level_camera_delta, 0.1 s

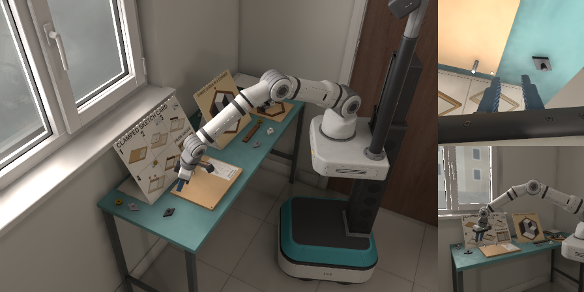R -169 1134 1155, -32 95 4, -11 0 -99, 30. Base. Camera 1231, -1 63 78, 100 1 0

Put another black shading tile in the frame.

R469509454500496503500 B500500500
